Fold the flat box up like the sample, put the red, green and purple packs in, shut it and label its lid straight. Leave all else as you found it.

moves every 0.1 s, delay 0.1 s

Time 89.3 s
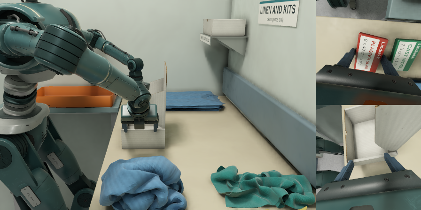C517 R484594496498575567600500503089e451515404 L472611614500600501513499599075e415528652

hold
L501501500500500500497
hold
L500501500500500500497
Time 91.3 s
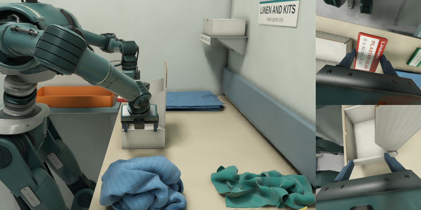C517 R484594496498575567600500503089e451515404 L469587570500600500498500600070e438533641

L502501437e545513449
L503501437
L507501439
L519501449
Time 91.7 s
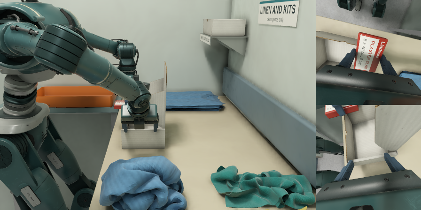C517 R484594496498575567600500503089e451515404 L470587543499600501498499600070e457539619

L531502460
L538506471
L539512479
L529525488
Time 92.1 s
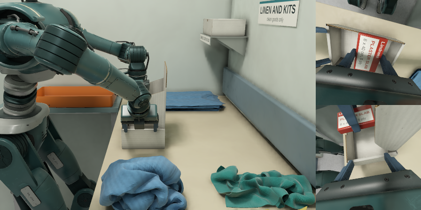C517 R484594496498575567600500503089e451515404 L482589528499600501497499600070e466541601

L516536495
L506541499
L503538501e494513500
L501529501e496509500
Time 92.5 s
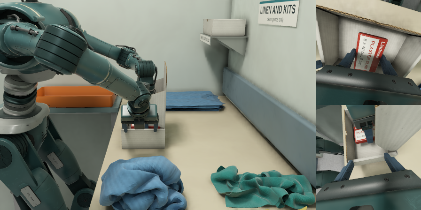C517 R484594496498575567600500503089e451515404 L488603525499600501498499600070e465545596

L501519500500500500514
L501509500
L500503500
hold
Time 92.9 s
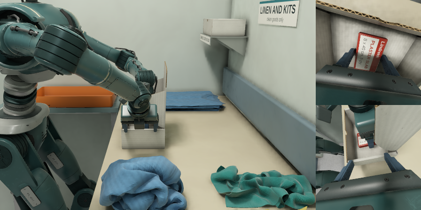C517 R484594496498575567600500503089e451515404 L488610525500600501498499600083e464548595

hold
hold
L501476501
L497452503
L484447509
